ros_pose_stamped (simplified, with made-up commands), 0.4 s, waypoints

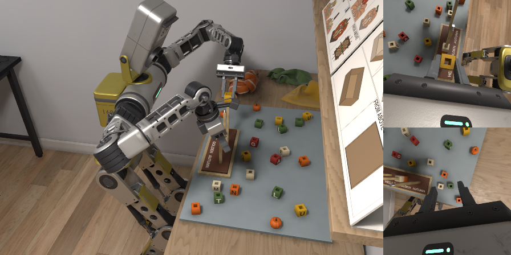R 409 -276 275, 34 16 -93, 42 -91 0, 47. L 376 82 230, -1 -64 -77, -100 1 0, 29. Base. Camera 538 -1213 1027, -19 78 -59, 98 21 -4
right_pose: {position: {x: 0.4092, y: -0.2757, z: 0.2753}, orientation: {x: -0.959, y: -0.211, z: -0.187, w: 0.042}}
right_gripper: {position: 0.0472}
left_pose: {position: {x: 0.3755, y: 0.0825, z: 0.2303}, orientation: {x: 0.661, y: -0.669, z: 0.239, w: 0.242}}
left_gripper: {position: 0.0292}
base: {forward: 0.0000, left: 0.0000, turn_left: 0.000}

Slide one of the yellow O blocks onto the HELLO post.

right_pose: {position: {x: 0.4092, y: -0.2757, z: 0.2754}, orientation: {x: -0.959, y: -0.211, z: -0.187, w: 0.041}}
left_pose: {position: {x: 0.3756, y: 0.0817, z: 0.1113}, orientation: {x: 0.661, y: -0.668, z: 0.239, w: 0.242}}
left_gripper: {position: 0.0194}
base: {forward: -0.0001, left: 0.0000, turn_left: 0.000}
